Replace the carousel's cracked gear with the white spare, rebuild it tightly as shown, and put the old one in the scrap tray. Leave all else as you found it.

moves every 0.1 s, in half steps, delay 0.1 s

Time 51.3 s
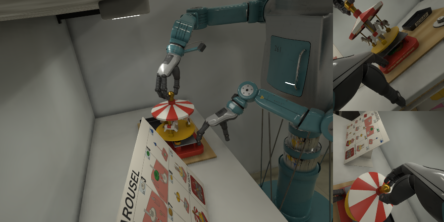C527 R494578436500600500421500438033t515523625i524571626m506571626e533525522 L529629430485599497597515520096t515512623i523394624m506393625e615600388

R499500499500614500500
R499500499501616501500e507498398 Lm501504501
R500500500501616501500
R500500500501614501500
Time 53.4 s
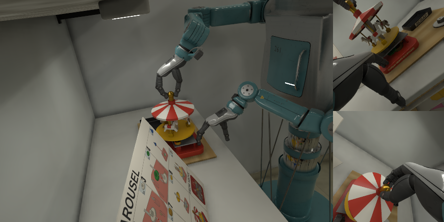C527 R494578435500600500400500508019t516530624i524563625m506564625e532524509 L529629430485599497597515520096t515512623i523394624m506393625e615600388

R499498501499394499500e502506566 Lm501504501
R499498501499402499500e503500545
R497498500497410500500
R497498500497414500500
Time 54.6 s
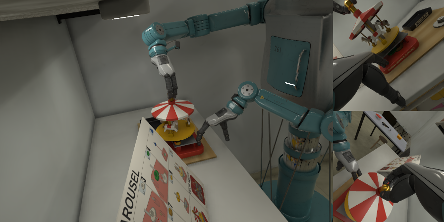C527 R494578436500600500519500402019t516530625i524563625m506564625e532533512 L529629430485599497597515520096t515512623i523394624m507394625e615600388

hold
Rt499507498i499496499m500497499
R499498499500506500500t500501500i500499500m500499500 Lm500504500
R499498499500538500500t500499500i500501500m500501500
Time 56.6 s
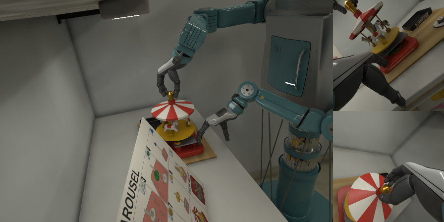C527 R494578436500600500426500567032t515523625i524570626m506570625e537526488 L529629430485599497597515520096t515512623i523394624m506394626e615600388

hold
Rt500507500i500494500m500495500
R499500501500498500500t500513500i500488500m500490500
Rt500513500i500488500m500488500
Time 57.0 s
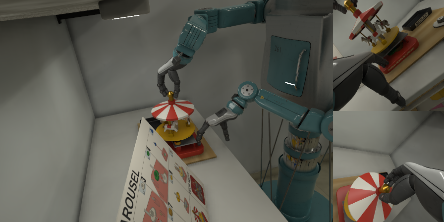C527 R494578436500600500427500568030t515524625i524569626m506569625e537526487 L529629430485599497597515520096t515512623i523394624m506394625e615600388

Rt500503499i499499499m500500499
R499502499500478500500t501508497i499499498m500501498
R499502499500434500500t501513495i498497497m500499497
R499500501500400500500m500497498 Lm500504501
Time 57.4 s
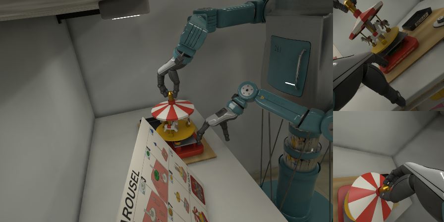C527 R494578435500600500418500558020t515530625i524564625m506565625e536526489 L529629430485599497597515520096t515512623i523394624m507393625e615600388

R497498503500388500500i499494499m500495499e480486606
R499498501500386500500
R499498501499386499500t500512497i500495499
R499500501499388499500e502506586 Lm500504502
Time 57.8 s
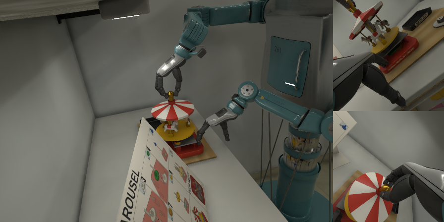C527 R494578435500600501400500492019t516530624i524563625m506564625e532524510 L530629430485599497597515520096t515512623i523394624m506393625e615600388

R499500501497398500500e504500559
R497500500497406500500
R497498500499410499500
R497498500499412499500
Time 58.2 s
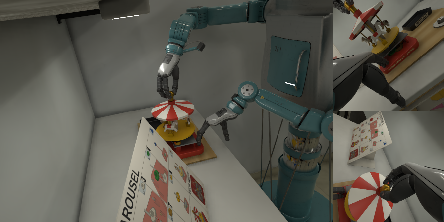C527 R494578436500600501439500421019t516530624i524563625m506564625e533525523 L530629430485599497597515520096t515512623i523394624m506394626e615600388

R497500497499414499500
R497498497499412501500 Lm501504500
R496498499500410500500
R499500499499434499500 Lm501504500
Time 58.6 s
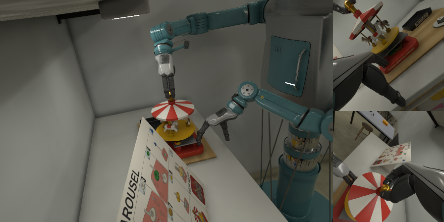C527 R494578436499600501498501400019t517530624i524564625m506564625e533531520 L529629430485599497597515520096t515512623i523394624m506394626e615600388

R500500497499470499500t498512497
hold
hold
Rt498511497
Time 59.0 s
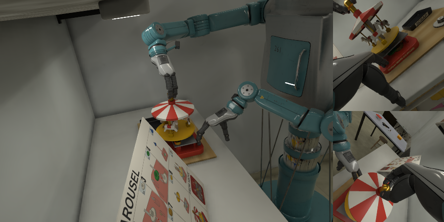C527 R494578436500600500520500402019t516530625i524564625m506564625e532533512 L529629430485599497597515520096t515512623i523394624m507394625e615600388

R499500499500508500500t499505499i500498500m500498500 Lm500504501
R499500499500540500500t501500500i500501500m500501500
R499500499500574500500t500499500
R499500499499588501500t501499500i500502500m500502500
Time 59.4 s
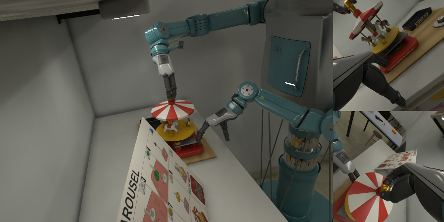C527 R494578436500600501508501400020t516529625i525564625m506565625e532533515 L529629430485599497597515520096t515512623i523394624m507394625e615600388

R501500499499588501500t501498500i500502500m500503500e502462538
R501500499499586499500t501497500i500504500m500504500
R501500499499588499500t500495499i500504500e500480497
R500500500499592499500i499503500m500502500
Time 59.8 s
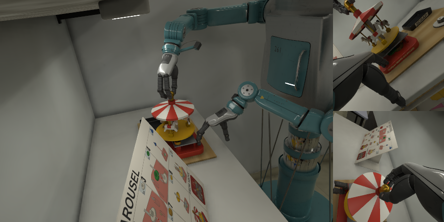C527 R494578436500600501441501420027t516526625i525568625m506568625e533526524 L529629430485599497597515520096t515512623i523394624m507394625e615600388

R499498499500600500500t499498500
R499500499500608500500m500501500
R499500499500614500500e500490411
R499500499501616501500
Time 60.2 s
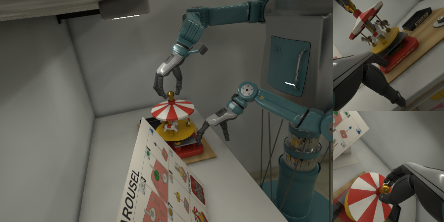C527 R494578436501600500404500471032t515523625i524570625m506570625e532525515 L529629430485599497597515520096t515512623i523394624m506394625e615600388

R500500500501616501500
R500502500501616499500
R503502500501590499500e524508409
R506502500503546500500 Lm500503501
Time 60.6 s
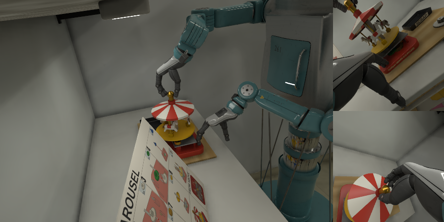C527 R494578436500600499419500559032t515523625i524570625m506570625e535526494 L529629430485599497597515520096t515512623i523394624m507394625e615600388

hold
hold
hold
hold
Rt500504500i500497500m500498500
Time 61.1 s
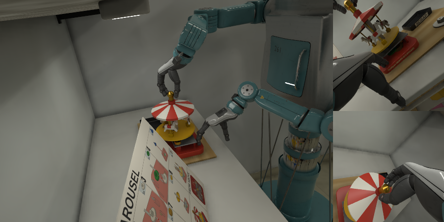C527 R494578436500600500426499568032t515523625i524570625m506570625e537526487 L530629430485599497597515520096t515512623i523394624m506394625e615600388

R497500500t500510500i500492500m500492500
R497500500500498500500t500513500i500488500m500489500
R499500499500490500500t500506500i500492500m500492500
R499500501499452499500t500504498i500501499m500502499
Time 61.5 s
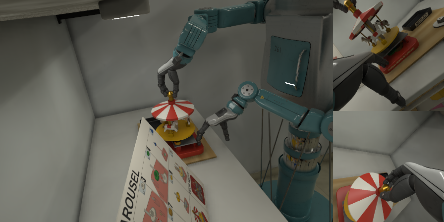C527 R494578436500600500426500567020t515529625i524564626m506564625e537526487 L530629430485599497597515520096t515512623i523394624m506393625e615600388

R500502500499412499500t501509496i499500498m500501498
R500502500500392500500t501512496i499498498m500499498e479488605
R499500501500386500500
R499498501499386499500t499511497i499495499m500495499
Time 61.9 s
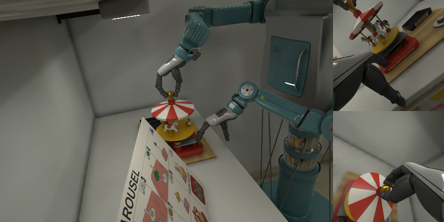C527 R494578435500600501401500510020t516530624i524564625m506565625e533524502 L530629430485599497597515520096t515512623i523394624m506393625e615600388

R499500501499388499500e500504589 Lm499504501
R497500500499394499500
R497498500499402499500e505500547 Lm500504501
R497500500497410500500
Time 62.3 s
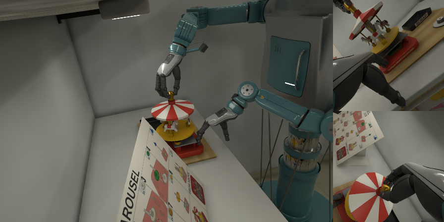C527 R494578436500600501423501436019t516530624i523564625m506565625e532525520 L530629430485599497597515520096t515512623i523394624m506393625e615600388

R497500500497414500500
R497500500499414499500
R496500499500412500500
R496498499500410500500
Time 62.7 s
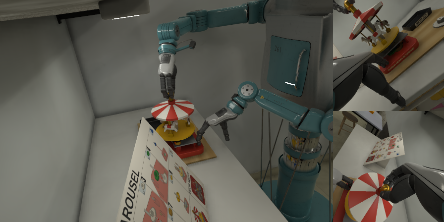C527 R494578436500600500468500405019t516530624i523564625m506565625e533529523 L529629430485599497597515520096t515512623i523394624m506394625e615600388

R497498497499422499500
R499500499499456499500
hold
hold
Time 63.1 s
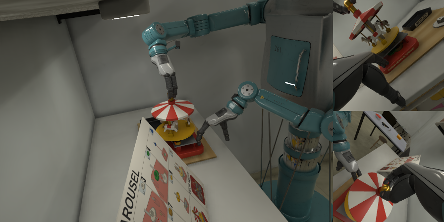C527 R494578436500600500520500402019t517530624i523564625m506564625e532533513 L529629430485599497597515520096t515512623i523394624m506394625e615600388

Rt498509498i500496499m500497499
R499500499500508500500t499504499i500498499m500499499
R499500499500540500500t500499500i500501500m500501500
R499500499500574500500
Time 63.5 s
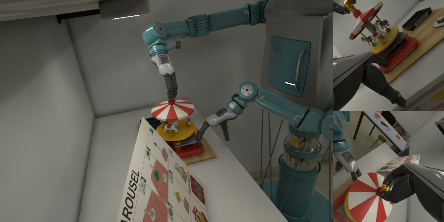C527 R494578436500600500514500401020t516529624i524564625m506565625e532533513 L529629430485599497597515520096t515512623i523394624m506394625e615600388

R499500499500588500500t500499500i500502500m500502500
R501500499499588499500t501498500i500502500m500503500
R501500499499586499500t501496500i500504500m500504500 Lm501504500
R500500500499588499500
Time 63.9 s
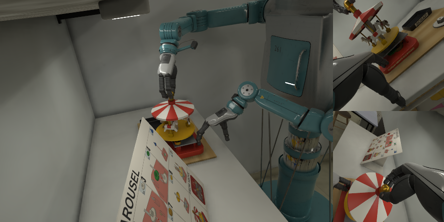C527 R494578436500600501454500411025t516527625i524566625m507567625e533529523 L529629430485599497597515520096t515512623i523394624m506394625e615600388

R499500499500592500500t499497500
R499500499500600500500i500501500m500501500
R499500499500608500500i500501500 Lm500504501
R499500499500614500500t499500500e500494414
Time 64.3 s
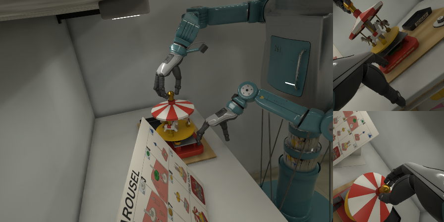C527 R494578436501600500408501461031t516523625i524569625m506570625e532525519 L529629430485599497597515520096t515512623i523394624m507394625e615600388

R500500500501616501500
R500500500501616501500
R500500500503616500500e526508385 Lm500504502
R503502500501590499500
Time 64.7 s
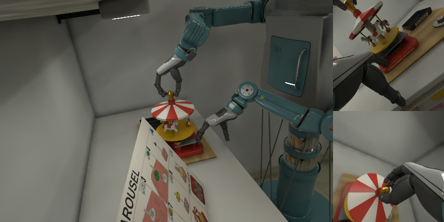C527 R494577436500600499405500533032t515523625i524570625m507570625e533525500 L529629430485599497597515520096t515512623i523394624m507393625e615600388

R504502499501546499500
hold
hold
hold
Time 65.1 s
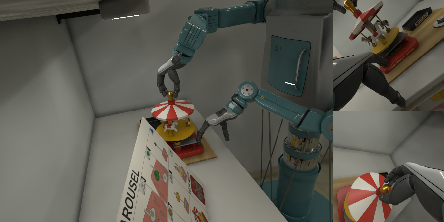C527 R494577436500600500427500568032t515523625i524570625m507570625e537526487 L529629430485599497597515520096t515512623i523394624m506394626e615600388

R500500500t500506500i500495500m500495500
Rt500512500i500489500m500490500
R499500501500498500500t500512500i500488500m500489500 Lm500504500
R499500501500490500500t500502499i500501500m500501500
R500502500500452500500t500506497i499501498m500500498
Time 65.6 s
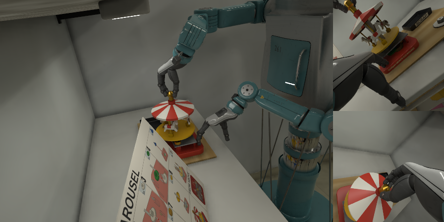C527 R494577436500600500426500567020t515529625i524563626m507564626e537526488 L529629430485599497597515520096t515512623i523394624m506394626e615600388

R499502499500412500500t501511496i499499498m500498498 Lm500504501
R499500501500392500500i499496499m500496498e479484608
R499498501500386500500t500511497i499495499m500495498
R499500501499386499500
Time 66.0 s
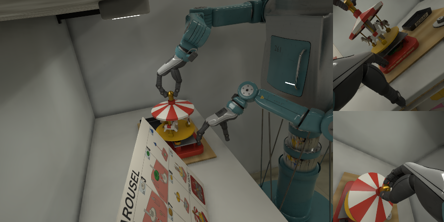C527 R494578435500600500402500520020t517530624i524564625m507565625e533524502 L530629430485599497597515520096t515512623i523394624m506393625e615600388

R499500501499386499500e500506592
R499498501499394499500t499511497
R497498500499404499500t498511497e505500547
R497500500497410500500
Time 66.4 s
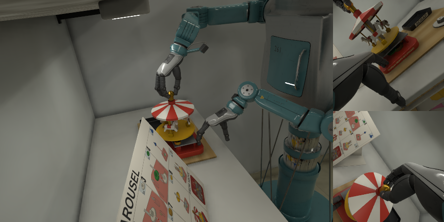C527 R494578436500600501413500451019t517530624i523564625m507565624e532525520 L529629430485599497597515520096t515512623i523394624m506394625e615600388

R497498500497412500500
R497498500499414499500
R497498497500412500500
R496498499500410500500
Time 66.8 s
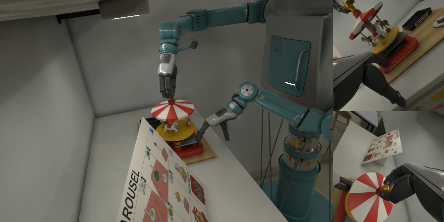C527 R494578436500600501468501405019t516530624i523564625m507565624e533528523 L529629430485599497597515520096t515512623i523394624m506394625e615600388

R497498497497422500500
R499498499497456500500
hold
hold
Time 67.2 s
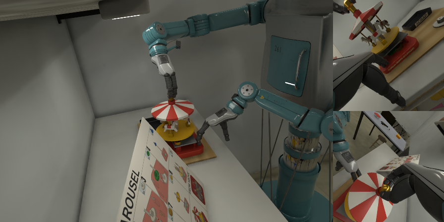C527 R494578436500600500517500402019t516530624i523564625m507565624e532533513 L529629430485599497597515520096t515512623i523394624m506394625e615600388

Rt498509498i500497499m500496499
R497500497500508500500t499504499i500499500m500498500
R497500497500540500500t500499500i500501500m500501500
R499500499500574500500
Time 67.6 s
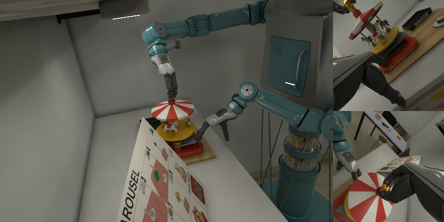C527 R494578436500600500518500402020t516530624i524564625m507565625e532533513 L529629430485599497597515520096t515512623i523394624m506394625e615600388

R500500500500588500500t500499500i500502500m500502500
R501500499499588499500t500499500i500502500m500503500
R501500499499586499500t500497500i500504500m500504500
R501500499499590499500i500502500m500502500
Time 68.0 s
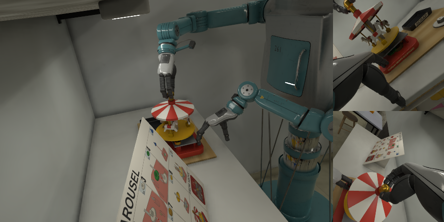C527 R494577436500600501461500408024t516527624i524566625m507567625e533529523 L529629430485599497597515520096t515512623i523394624m506394625e615600388

R500500500500594500500t500497500
R499500499500600500500i500501500m500501500
R499500499500606500500
R499500499500612500500t499499500
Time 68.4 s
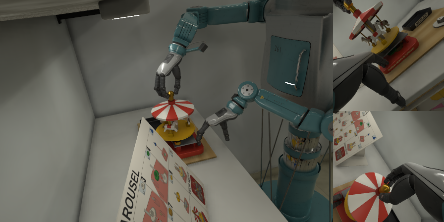C527 R494577436500600501417500445029t516525624i524569625m507569625e532524519 L529629430485599497597515520096t515512623i523394624m506394625e615600388

R499500499501616501500i500501500e507496401
R500502500501616501500
R500500500503616500500
R503502500501590499500
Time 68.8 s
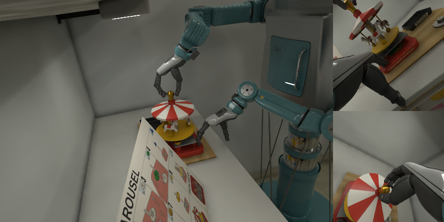C527 R494577436500600499405500532031t515524624i524570625m507570625e533524500 L529629430485599497597515520096t515512623i523394624m506394625e615600388

R506502500501546499500
hold
hold
hold
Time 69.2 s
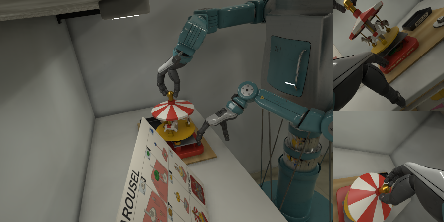C527 R494577436500600500426500568031t515524624i524570625m507570625e537526488 L529629430485599497597515520096t515512623i523394624m506394625e615600388

hold
R497502500t500503500i500498500m500498500
Rt500509500i500493500m500493500
R499502499t500512500i500489500m500489500
R499500499500490500500t500510500i500489500m500489500
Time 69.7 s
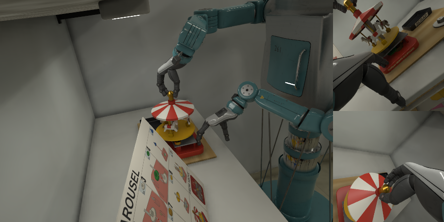C527 R494577436500600500426500568029t515525624i524569625m507569625e537527487 L529629430485599497597515520096t515512623i523394624m506394625e615600388

R497500500500452500500t501502499i500502500m499501500e485484550
R500502500500412500500t501507497i499502499m499500498
R500502500500390500500t502512495i499500498m499499497
R499500501499386499500t500511497
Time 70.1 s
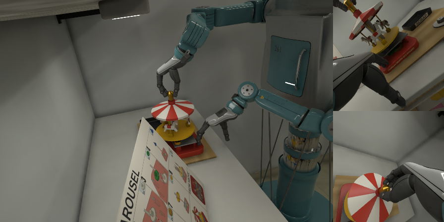C527 R494577435500600500408500540021t516529625i524564625m506565625e534524497 L529629430485599497597515520096t515512623i523394624m506394625e615600388

R499500501499386499500t499512497i499495499m500495499e493498602
R497500500499388499500
R497498500500394500500
R496500501497402500500i500496499e503504548
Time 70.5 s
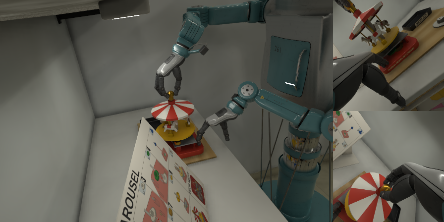C527 R494578435500600501405500469019t516530624i523564625m506564625e532524517 L530629430485599497597515520096t515512623i523394624m506393625e615600388

R496500501497408500500
R497500500499414499500
R496500499499416499500
R496500499500412500500
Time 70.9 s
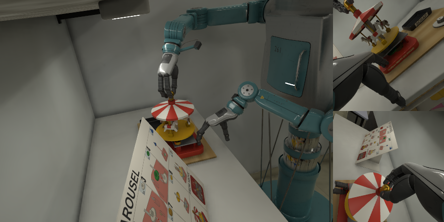C527 R494577436500600501454501411019t516530624i524564625m506564625e533527524 L530629430485599497597515520096t515512623i523394624m506393625e615600388

R496500499500410500500t498511497
R497500497499422499500
R497500497497456500500
hold
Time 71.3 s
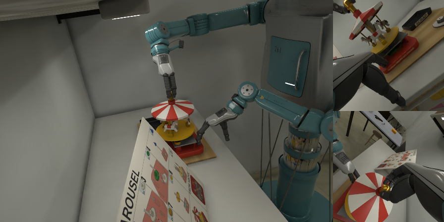C527 R494577436500600501513501401019t517530624i524564625m506564625e532533514 L529629430485599497597515520096t515512623i523394624m506393625e615600388

R499500499500498500500
Rt496511497
hold
Rt498507498i499498499m500497499
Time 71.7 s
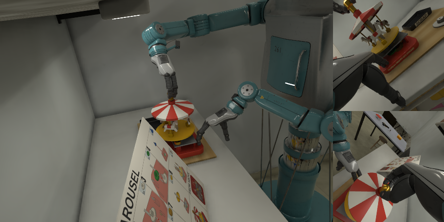C527 R494577436500600500519500402019t516530624i524564625m506564625e532533513 L529629430485599497597515520096t515512623i523394624m506393625e615600388

Rt500501500i500499500m500499500
R497500497500516500500t501499500i500501500m500501500
R497500497500550500500t501499500i500502500m500502500
R499500499500580500500t500499500i500503500m500503500 Lm500505501
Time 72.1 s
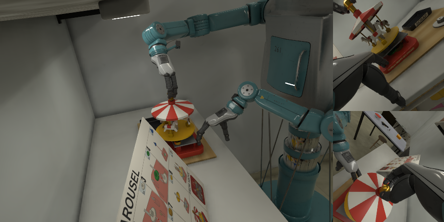C527 R494577436500600500515500401021t516528625i524564625m506564625e532533514 L529629430485599497597515520096t515512623i523394624m506394625e615600388

R500500500500590500500t500498500i500503500m500503500
R501498499499588499500t500496500i500504500m500504500
R501500499499586499500t499496499
R500500500499590499500
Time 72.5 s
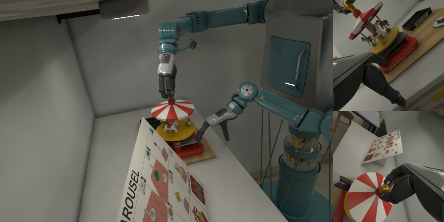C527 R494577436500600501456501410027t516526625i524568625m506568625e533528523 L529629430485599497597515520096t515512623i523394624m506394625e615600388

R499500499499594501500t499499500
R499498499499602501500
R499500499500610500500
R499500499500614500500e502494407
